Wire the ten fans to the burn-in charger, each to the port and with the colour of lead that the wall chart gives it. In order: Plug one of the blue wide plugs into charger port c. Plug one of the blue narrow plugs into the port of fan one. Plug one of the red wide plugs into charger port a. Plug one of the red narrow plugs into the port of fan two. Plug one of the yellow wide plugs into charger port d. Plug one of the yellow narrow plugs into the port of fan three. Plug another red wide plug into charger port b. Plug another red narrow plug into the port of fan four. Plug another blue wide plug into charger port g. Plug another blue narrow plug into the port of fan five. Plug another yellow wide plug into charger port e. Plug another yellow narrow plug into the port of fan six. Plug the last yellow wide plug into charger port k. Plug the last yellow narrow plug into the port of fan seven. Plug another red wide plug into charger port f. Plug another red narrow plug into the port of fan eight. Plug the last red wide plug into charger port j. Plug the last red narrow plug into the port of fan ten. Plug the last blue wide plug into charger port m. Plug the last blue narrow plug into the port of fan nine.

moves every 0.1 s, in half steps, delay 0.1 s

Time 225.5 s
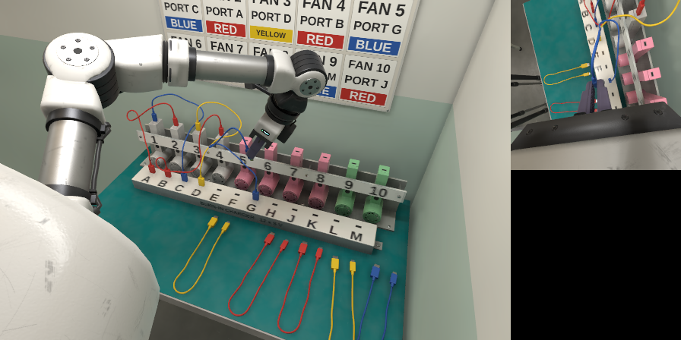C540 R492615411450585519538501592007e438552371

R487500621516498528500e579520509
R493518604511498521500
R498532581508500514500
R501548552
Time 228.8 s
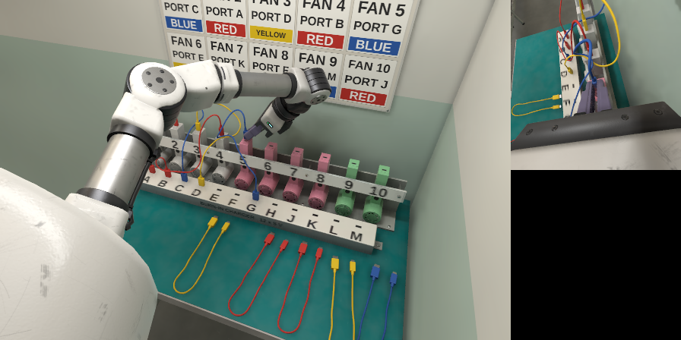C540 R490628440436572526537500593007e454565375

R496500502
R497496501
hold
R500496500
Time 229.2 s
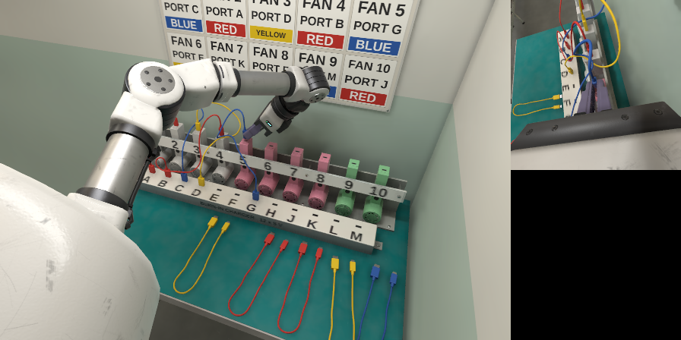C540 R489627440436573525537500593007e454565375

R500500500
R502504501499500502500
R503510499
R503510499
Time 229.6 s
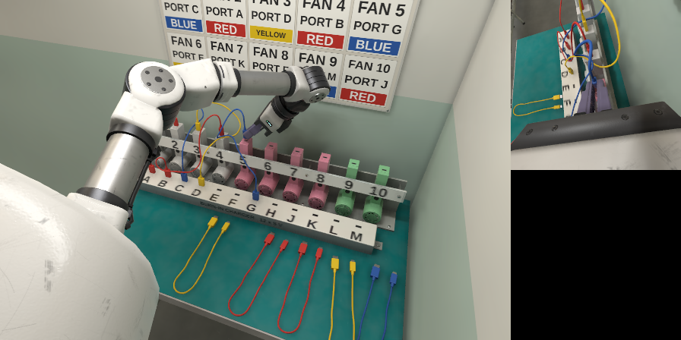C540 R489628440436572525537501593007e455565375

R500512500
R497514501
R495516501
R495518501
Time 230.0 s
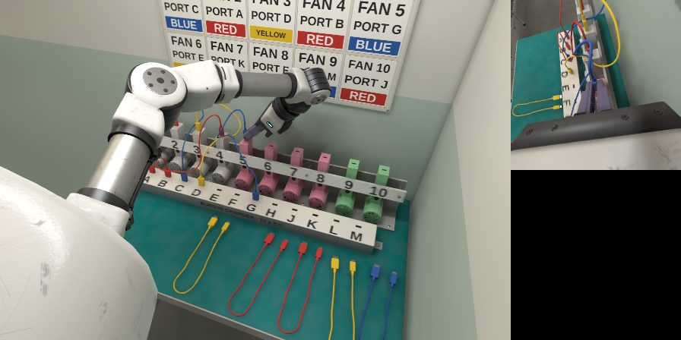C540 R489628440435572526537500593007e455565375

R496520502
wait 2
R496516502
R496512502
R496506502
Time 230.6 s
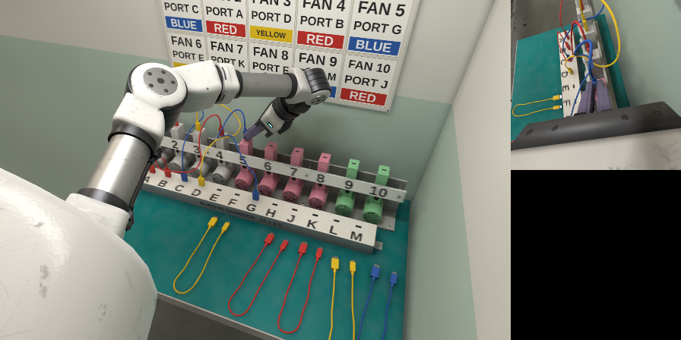C540 R489628440435572525537500593007e455565375

R496500502
R496496502
R497494501
R500496500
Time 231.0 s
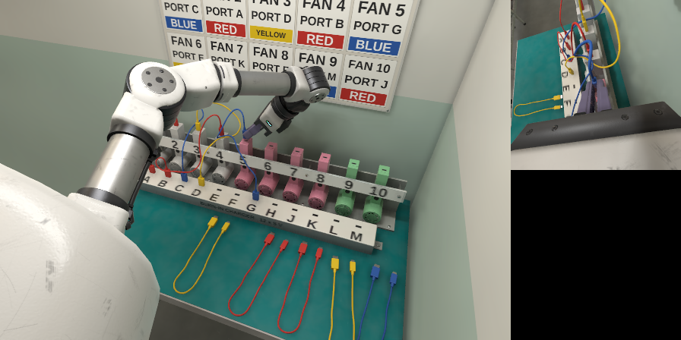C540 R489627440436572525537501593007e454565375

R503500499
R503506499
R503510499
R501510498
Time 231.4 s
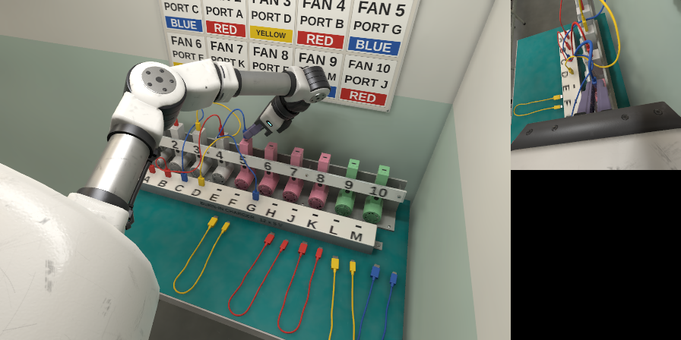C540 R489628440436572525537501593007e455565375

R500512500
R497514501
R496516502
R496516502
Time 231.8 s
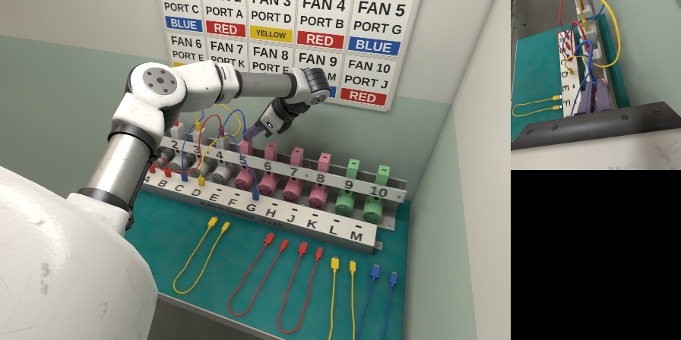C540 R489628440435572525537500593007e455566375

R497516501
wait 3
R497518501
R497520501
R496522502
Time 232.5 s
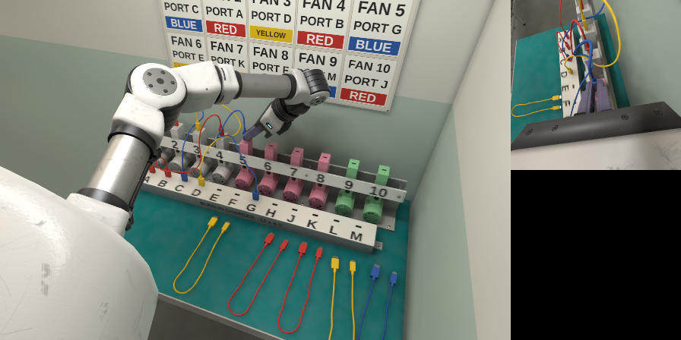C540 R489629440435572526537500593007e455566375

R496518502
hold
hold
R499510502
R500502500
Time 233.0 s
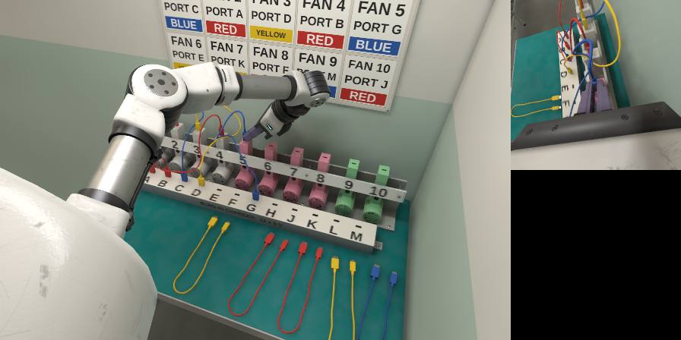C540 R489629440435572525537500593007e455566375

R502500501
hold
hold
R500508500
R499514502
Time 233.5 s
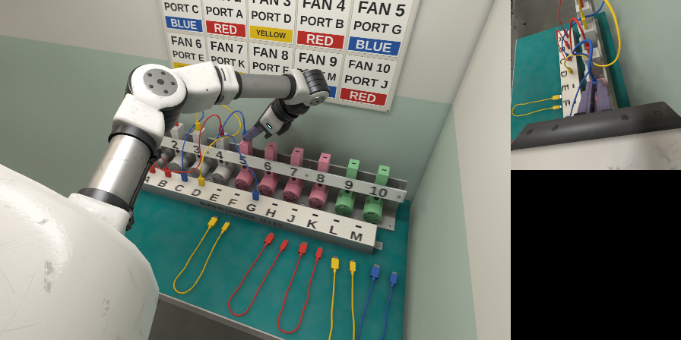C540 R489629440435572525537501593007e455566376

R497520501
R497524501
hold
R499522502
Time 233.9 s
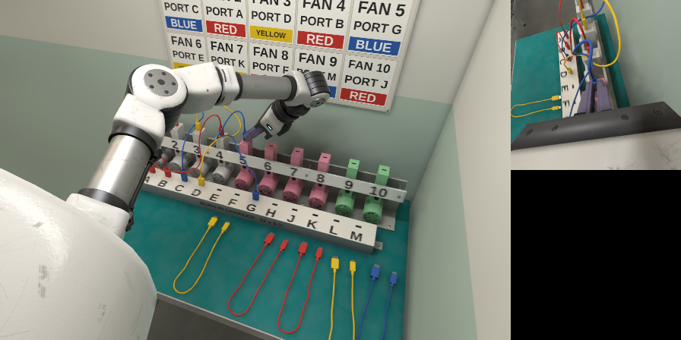C540 R489629440435571526537500593007e455566376

R500512500
R503502499
R503500499498500496500
hold
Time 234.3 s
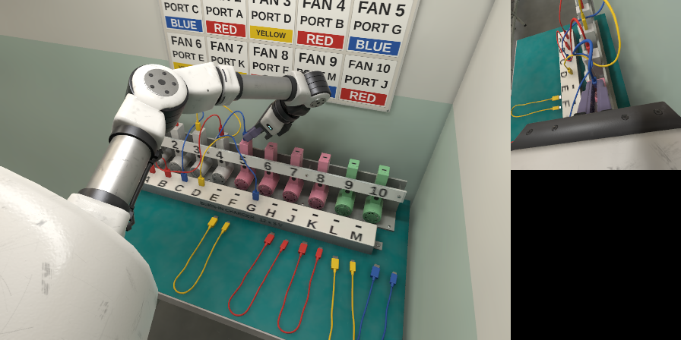C540 R489629440435572525537501593007e455566375

hold
R503502499501500505500
R503504499504500512500
R503510499
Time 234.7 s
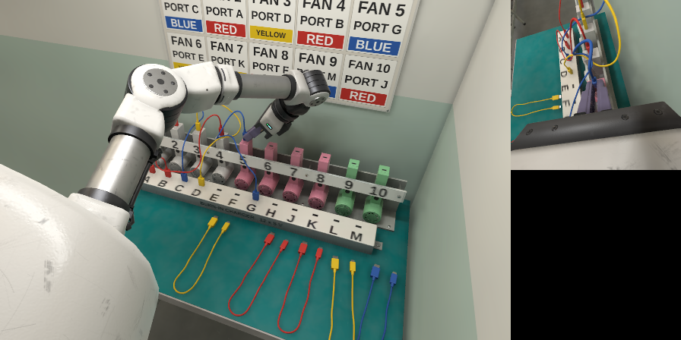C540 R489629440433570526536501593007e457567375

R500514500
R497516501
R497518501
hold
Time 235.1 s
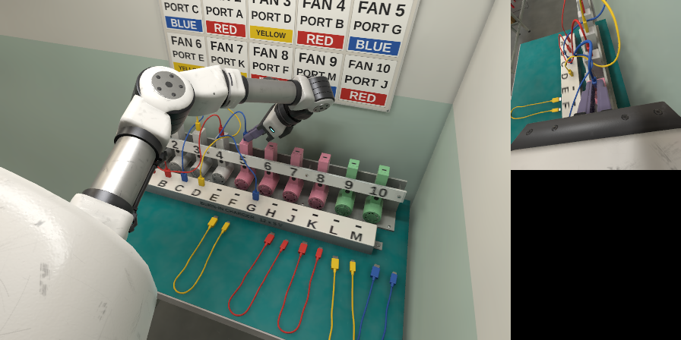C540 R489629440431567527537500593007e457567375

R499516502
R500508500
R503498499
hold
R503496499
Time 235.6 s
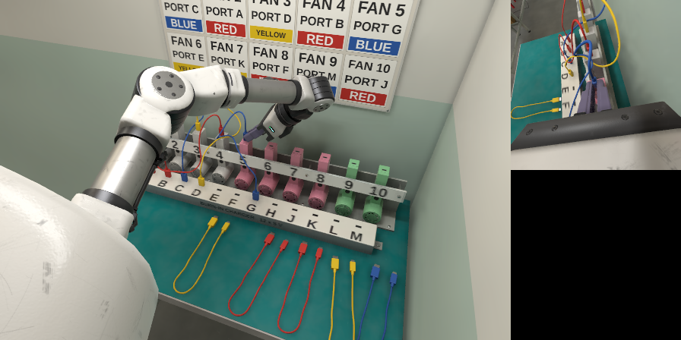C540 R489629440431567527536501593007e457567375

hold
hold
R503496499500500500514
hold
hold
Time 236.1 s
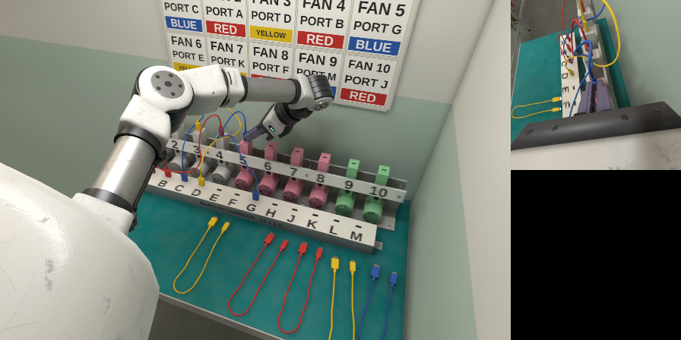C540 R489629440432568526536501593007e457567375

hold
hold
hold
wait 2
R505486499501502491500
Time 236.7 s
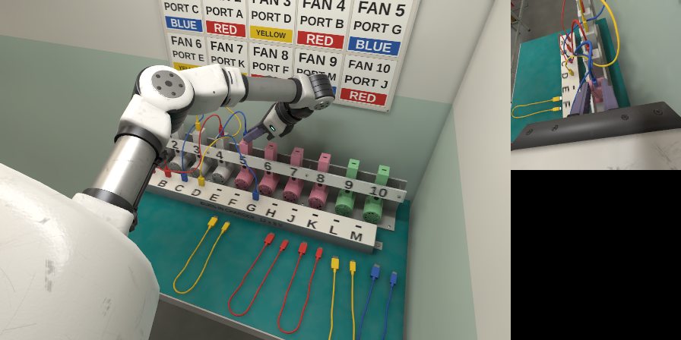C540 R490629440432568526536501593021e457566375

R513466498501504479500
R518432497499510455500
R519408495499518433500
R511392490496524415500
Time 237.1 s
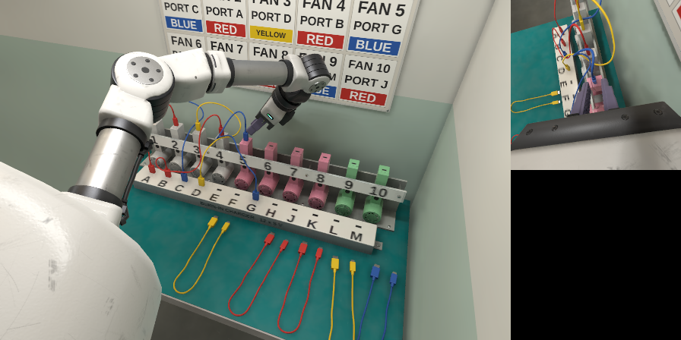C540 R493617439455584530542490590021e444556373

R502396478494526410503e320468465
R485420451495516420500e320520469
R469452425494500438505e336564472
R455486402491482457500e364562466
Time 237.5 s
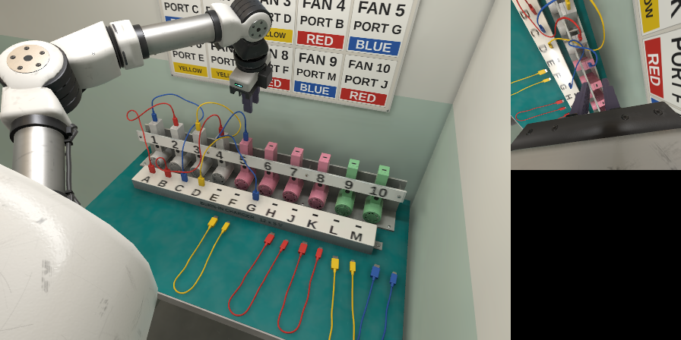C540 R491601430508595530540469586026e409557367

R446508389487470471500
R445518379486466480500
R445522379485464482504
R447534390486456480500
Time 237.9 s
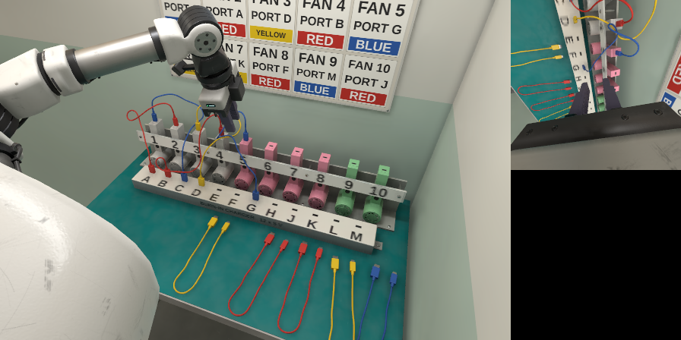C540 R481602410518595527519470594030e392562359

R449550408491446476500
R455576440501430468500
R459600468506416459500e422568431
R463616487510410450500
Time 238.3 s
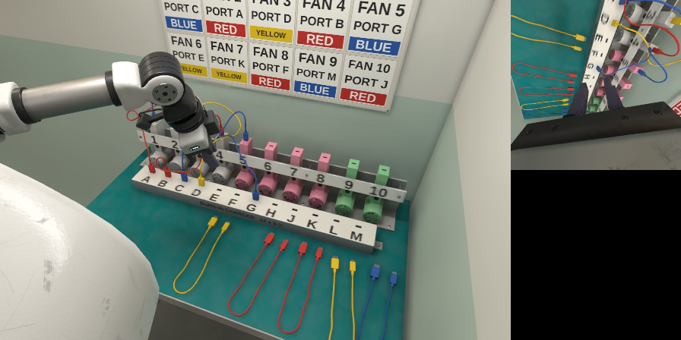C540 R471617394525590536465474590030e371571342

R465620495509410442500
R472616497509420442500
R478610501511432448500
R489604507511448462500
